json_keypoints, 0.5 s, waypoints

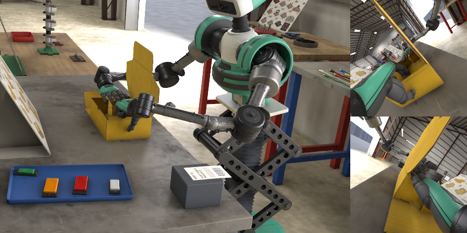R 505 -99 10, -12 56 -82, 10 83 55, 27, tips 48 106 74, 27 143 97, 4 153 102, -17 145 97, -40 123 85. L 536 134 57, 4 -44 -90, -1 90 -44, 34, tips 15 -24 124, 24 -73 125, 6 -73 125, -10 -42 61, -21 -40 57. Base. Camera 1019 1712 688, -36 -87 -34, -93 35 9
{"right": {"points": [519.3, -166.8, 108.3, 502.7, -118.7, -2.9, 507.4, -79.8, 23.2], "thumb": [47.6, 106.1, 73.9], "index": [26.7, 143.2, 96.7], "middle": [4.2, 153.0, 102.3], "ring": [-17.3, 144.6, 97.4], "little": [-39.7, 122.8, 85.2]}, "left": {"points": [531.1, 186.7, 164.4, 536.2, 158.6, 44.8, 536.8, 109.9, 68.5], "thumb": [15.2, -23.9, 123.7], "index": [24.0, -73.2, 125.3], "middle": [6.4, -73.0, 124.8], "ring": [-10.1, -42.2, 61.4], "little": [-21.0, -39.5, 57.0]}, "base": [0.0, 0.0, 0.000]}

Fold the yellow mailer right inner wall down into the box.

{"right": {"points": [524.0, -164.3, 93.9, 503.8, -119.1, -18.3, 509.5, -77.4, 8.6], "thumb": [48.4, 104.0, 77.9], "index": [26.6, 143.4, 96.6], "middle": [4.2, 153.1, 102.2], "ring": [-17.2, 144.0, 98.2], "little": [-42.4, 120.6, 87.4]}, "left": {"points": [535.8, 173.5, 140.1, 537.3, 146.4, 19.8, 538.7, 95.3, 44.7], "thumb": [15.1, -21.9, 123.1], "index": [24.1, -75.2, 125.3], "middle": [6.4, -74.9, 124.8], "ring": [-10.1, -42.2, 62.4], "little": [-21.3, -39.7, 57.7]}, "base": [-0.1, 0.1, 0.001]}
